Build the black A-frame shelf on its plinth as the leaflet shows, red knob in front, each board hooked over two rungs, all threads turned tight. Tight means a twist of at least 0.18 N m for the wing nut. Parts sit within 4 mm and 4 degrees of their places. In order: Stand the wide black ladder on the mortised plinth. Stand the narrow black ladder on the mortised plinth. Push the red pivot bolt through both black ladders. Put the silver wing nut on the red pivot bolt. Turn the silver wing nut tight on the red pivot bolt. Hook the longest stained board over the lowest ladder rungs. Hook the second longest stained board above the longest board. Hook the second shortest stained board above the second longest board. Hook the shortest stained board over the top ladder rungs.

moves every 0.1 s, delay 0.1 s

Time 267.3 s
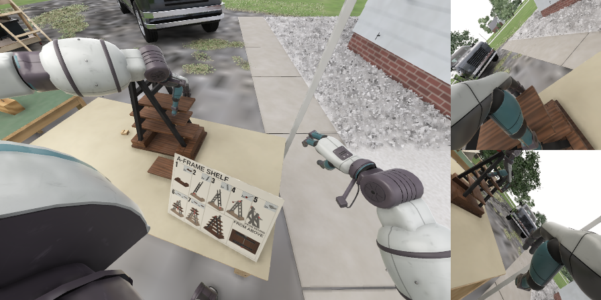C550 R584623347510579560454450573064t521516653i534600654m509600654e617629192 L450613416488599504473501404119t521514652i530371654m506370655e355544324 E534550

L507500498
hold
hold
hold
Lt500493501i500503501m500503499
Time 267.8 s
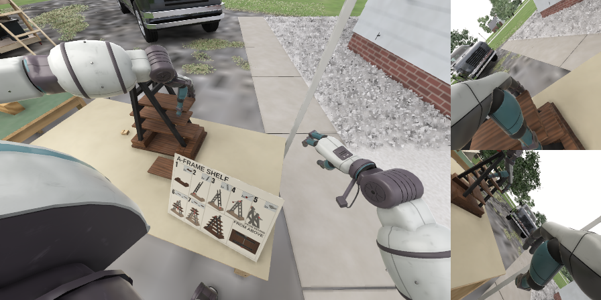C550 R584622347510579560454450573064t521516653i534600654m509600654e617629192 L453613415488599504473500404119t521513652i530371654m506371655e356545325 E534550

Lt500491501i500504501m500504499
Lt500492501i500502501m500504500
Lt500494500i500498499m500505500
Lt500495500m500505500
Lt500495500m500501500
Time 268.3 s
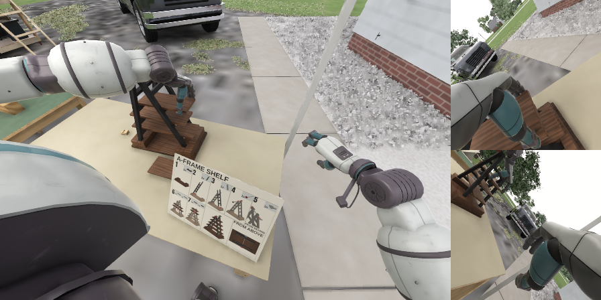C550 R584623347510579560454450573064t521516653i534600654m509600654e617629192 L453613415488599504473500404108t522503653i530372654m506376654e355545325 E534550

Lt500495501i500506502m500502500
Lt500485502i500513504m500506501
Lt500476501i499519504m500510501
Lt501473500i499518503m500511500
